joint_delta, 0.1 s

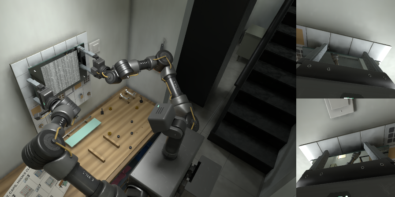R joints 122 33 -105 105 -54 -59 61, 722 -225 554, 100 -8 -1, -1 1 -100, 109. L joints 130 14 -120 97 -49 -52 -104, 737 114 556, 100 -1 -1, 1 -1 100, 110. Torso joints 758. Base. Camera -57 506 1315, 31 -64 -70, -84 -54 12

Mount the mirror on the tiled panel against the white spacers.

R495496489484565507450499 L495492493480547510464500
